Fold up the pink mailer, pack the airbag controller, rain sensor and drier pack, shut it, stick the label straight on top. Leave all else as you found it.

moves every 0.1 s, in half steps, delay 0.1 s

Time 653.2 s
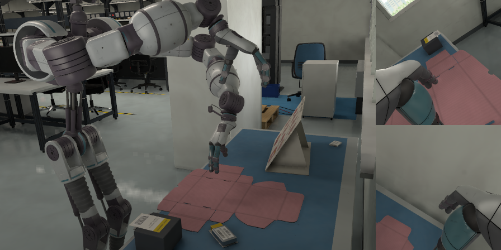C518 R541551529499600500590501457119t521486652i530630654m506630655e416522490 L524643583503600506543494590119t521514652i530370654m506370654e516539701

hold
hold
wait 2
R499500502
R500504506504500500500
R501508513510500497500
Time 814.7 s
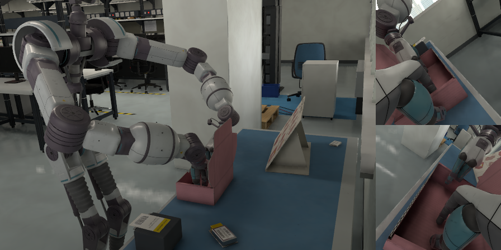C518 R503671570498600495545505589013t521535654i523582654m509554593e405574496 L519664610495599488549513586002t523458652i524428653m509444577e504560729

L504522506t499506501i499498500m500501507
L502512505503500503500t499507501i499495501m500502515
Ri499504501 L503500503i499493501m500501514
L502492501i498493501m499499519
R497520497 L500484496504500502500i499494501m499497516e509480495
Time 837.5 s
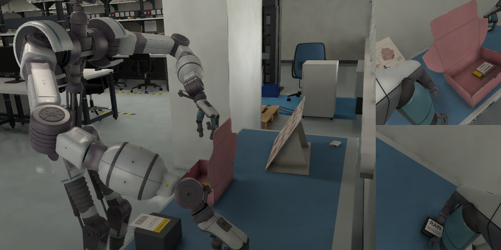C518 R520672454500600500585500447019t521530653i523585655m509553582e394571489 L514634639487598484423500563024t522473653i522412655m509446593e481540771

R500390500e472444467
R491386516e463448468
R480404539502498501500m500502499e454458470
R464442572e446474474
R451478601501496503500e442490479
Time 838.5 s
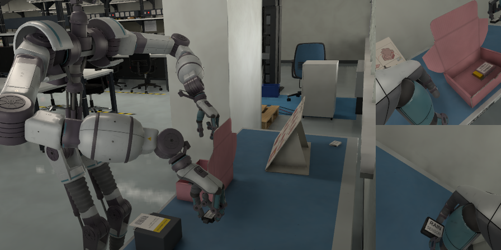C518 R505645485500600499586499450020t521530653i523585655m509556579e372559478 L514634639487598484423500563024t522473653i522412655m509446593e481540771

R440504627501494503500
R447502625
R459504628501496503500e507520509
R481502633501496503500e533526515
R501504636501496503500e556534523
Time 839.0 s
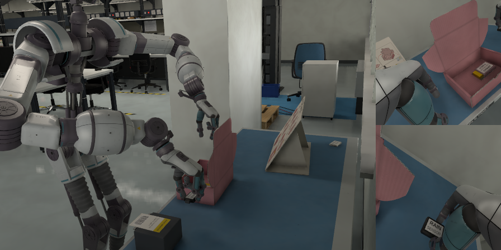C518 R491645519500600499588499453020t521530653i523585655m509556579e369564479 L513634639487598484423500563024t522473653i522412655m509446593e481540771

R515504638501496503500e572544531
R520502637e580546537
R520500637502496501500e584544543
R518502637t502513497i501487497e586546550
R521500636500496500500e587546557
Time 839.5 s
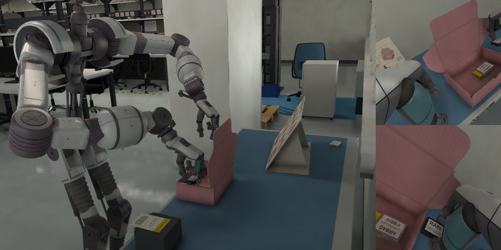C518 R495646554500600500590500456020t521530653i523585655m509556579e388575489 L514634639487598484423500563024t522473653i522412655m509446593e481540771

R520500637e588544564
R518502637499496502500e588544570
R518502637e588542576
R527504619500496500500e580534575
R545510587e568524566
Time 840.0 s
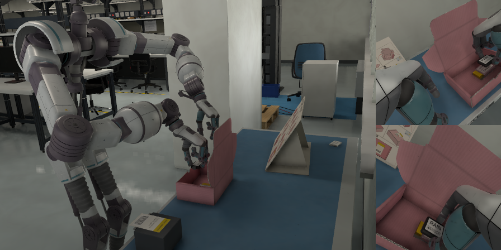C518 R500646587499600500591501458020t522530653i523585655m509556579e410586506 L514634639487598484423500563024t522473653i522412655m509446593e481540771

R558530543e549516550
R563562504e525518534
R552588484e504524523
R531602482e492532520
R513592490e487532516
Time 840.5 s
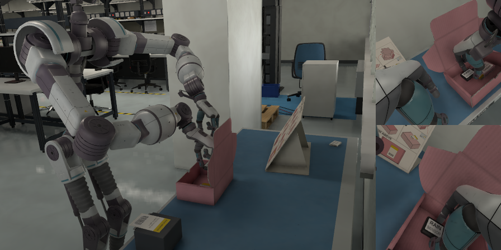C518 R513659594498600499591501459020t522530653i523585655m509556579e417591516 L514634639487598484423500563024t522473653i522412655m509446593e481540771

R502570494e487526512
R502542496e491514507
R499526497
R498516499
hold
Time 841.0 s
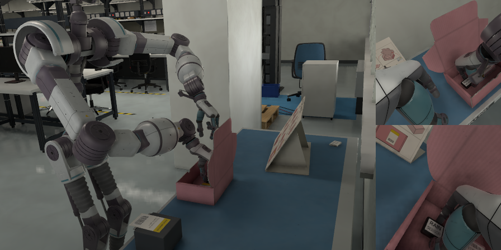C518 R514671593500600499591500459021t522529653i523584654m509556579e415594518 L513634639487598484423500563024t522473653i522412655m509446593e481540771

hold
hold
hold
R502502501500500500500
hold
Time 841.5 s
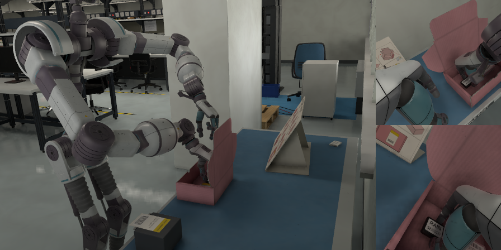C518 R514671593500600500591499458020t522529653i523584654m509556579e415595518 L513634639487598484423500563024t522473653i522412655m509446593e481540771

hold
R501502498
hold
R500500500
hold
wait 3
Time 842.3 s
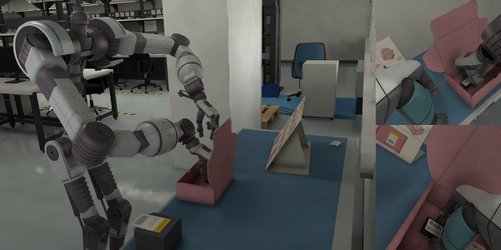C518 R515671594500600500591499458021t522529653i523584654m509556579e415595518 L514634639487598484423500563024t522473653i522412655m509446593e481540771

R498508499t500507499i501492499 L506496479
R496512498499500502500t500501500i500499500 L513492458500502500500
R494514498t500499500i500501500 L519488443502504501500
R497514497 L519490447502504501500
Rt500499500i500501500 L514492465
R497510497t500498500i500502500
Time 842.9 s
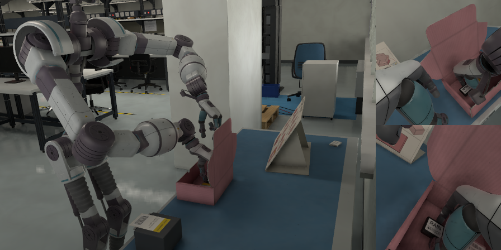C518 R514671594500600499591499459022t522528653i523585654m509556579e415595518 L517632629486598485424500565024t522473653i522412655m509446593e488542763

R496502498t500495500i499506500
R496490498t499490500i498512500m500499506
R498464499t500489500i498513500m500498509
R496434500t500495500i499507500m500498509e509472482
R479408509t500500501i500501500m500500507e510464476
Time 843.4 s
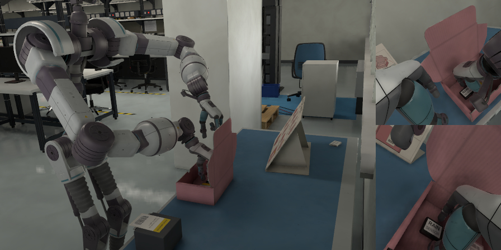C518 R514668593500600499591500458035t521520653i521596654m509555584e415594517 L517632628487598485424500565024t522473653i522412655m509446593e488543763

R463394517i500498500m500500505e506466474
R452408524t500502500e501476481
R451438519m500500502
R457468494501496503500t500501500i500499500
R466482462504494502500
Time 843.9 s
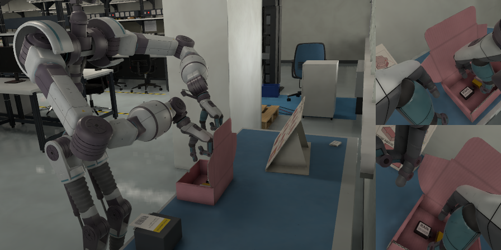C518 R504646597500600499591499459035t521520653i521596654m509554592e414587511 L517631628487598485424500565024t522473653i522412655m509446593e488542763

R462484424506492500500e428470428
R452482401509490499500e402456411
R446478388512490498500e386446404
R445478389512490498500e378444412
R445480391512488498500e374440421
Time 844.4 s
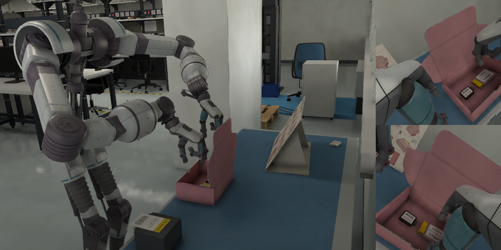C518 R493641577501600506594501466034t521520653i521596654m509554593e390577491 L517631628487598485424500565024t522473653i522412655m509446593e488543763

R447478390510488497500e371434429
R445480389512490498500e371430439
R445480389512490498500e373426451
R445478389512488498500e376424460
R448478393510488497500e383426470
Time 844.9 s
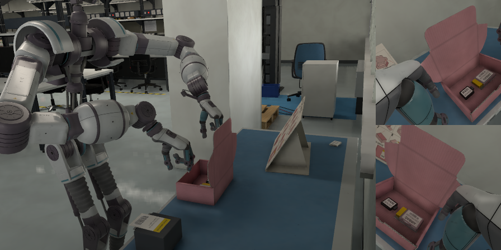C518 R480635550503599514597501475034t521520653i521596654m509554593e359560477 L517631628487598485424500565024t522473653i522412655m509446593e488542763

R457484409510492497500e407440480
R471486434507494499500
R484496465
R494498487
R501500498
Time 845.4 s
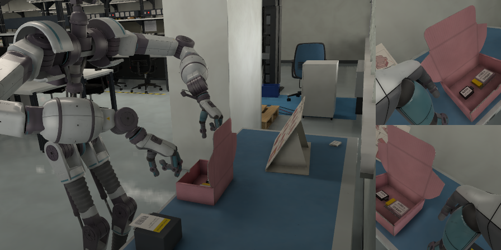C518 R471632534503598520598500481034t521520653i521596654m509554593e345550474 L517631628487598485424500565024t522473653i522412655m509446593e488543763

hold
hold
hold
B500503499
B500506497
B500509496
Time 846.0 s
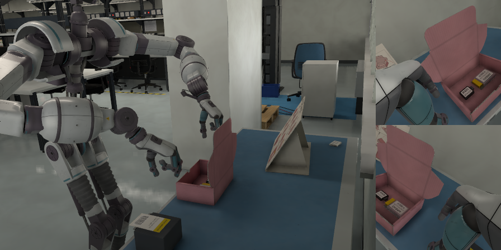C518 R471632533503598520598501481034t521520653i521596654m509554593e345550475 L517631628487598485424500565024t522473653i522412655m509446593e489543763

B500512495
B500515493
B500518491
B500521490
B500524489
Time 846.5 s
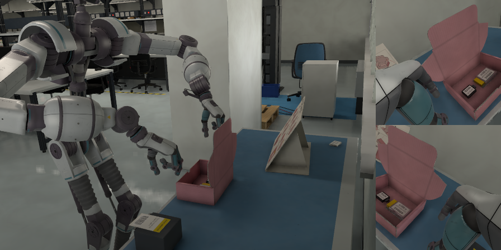C518 R472632538504598520598501479034t521520653i521596654m509554593e344550483 L520631631486598485426500567024t522473653i522412655m509446593e496543767

B500527488
B500529487
B500531486
B501533485
B501535484
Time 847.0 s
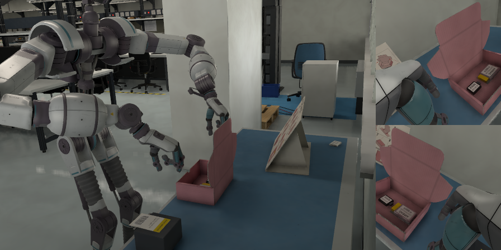C518 R474632546505598519597501474034t521520653i521596654m509554593e343550497 L526631637486598486429500570024t522473653i522412655m509446593e508543774

B501537483
B500538482
B500540481
B500541481
B501542481
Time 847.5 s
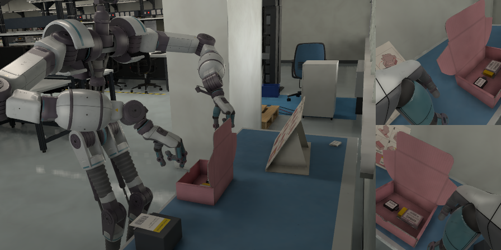C518 R476632555506598519595501469034t521520653i521596654m509554593e343550512 L533632644485598487433500574024t522473653i522412655m509446593e521543781

B501543481
B501543480
B500543480
B500543480
B500543480
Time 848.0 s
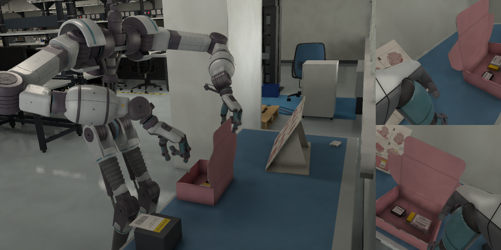C518 R480632569507598519593501462034t521520653i521596654m509554593e344550538 L544632652484598488439500579024t522473653i522412655m509446593e544543791

B501543480
B501542481
B501541481
B501539482
B500538482
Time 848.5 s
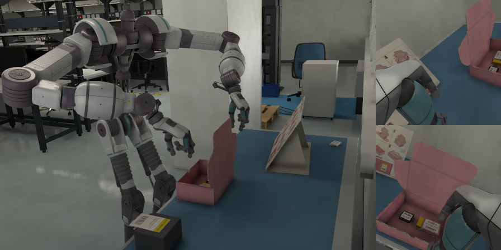C518 R485632580508598518590501456034t521520653i521596654m509554593e347550558 L554632659483598489444500583024t522473653i522412655m509446593e564543797

B500537483
B500535484
B501533485
B500530486
B500528487
